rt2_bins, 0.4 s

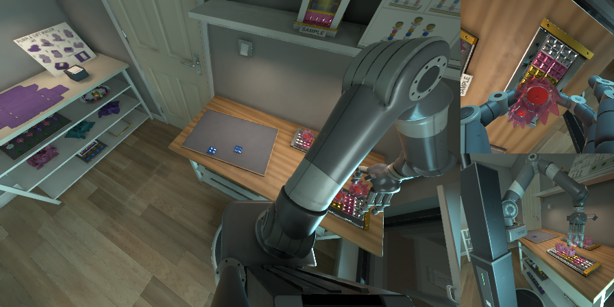R 240 -422 150, 0 0 -100, -100 -1 0, 59, tips 0 -43 169, 30 95 176, 0 39 169, -30 95 176. Camera 9 157 824, 53 0 -85, 1 -100 0

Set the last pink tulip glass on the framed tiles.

0 94 93 85 129 128 111 182 128 128 128 128 128 128 128 128 128 128 128 128
